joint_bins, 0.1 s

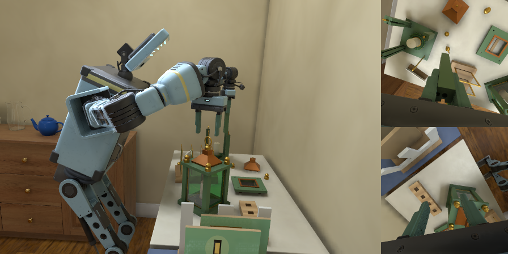R joints 129 61 -79 92 99 -115 145, 476 -398 389, 0 0 -100, -93 36 -1, 56. L joints 125 30 -85 64 -85 105 45, 606 249 351, 0 1 -100, 18 -98 0, 22. Torso joints 447. Base. Camera 439 -1313 622, -2 97 -24, 100 4 5

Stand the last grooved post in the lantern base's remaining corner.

128 128 128 128 128 128 128 130 132 136 122 139 133 125 101 2 128 128 128 128
